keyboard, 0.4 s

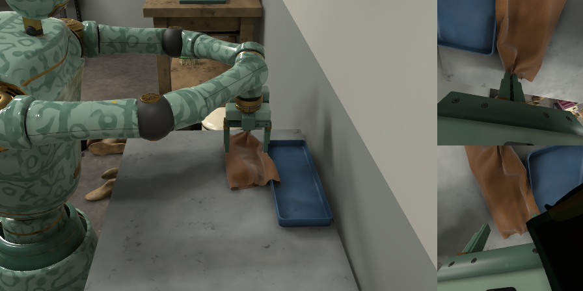R 75 628 969, 0 100 -1, 100 0 0, 90. L 87 646 1111, 0 100 0, -100 0 0, 3. Base. Camera 704, 0 54 84, 100 0 0

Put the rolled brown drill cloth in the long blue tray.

R> a3 f11 z4 L> x1
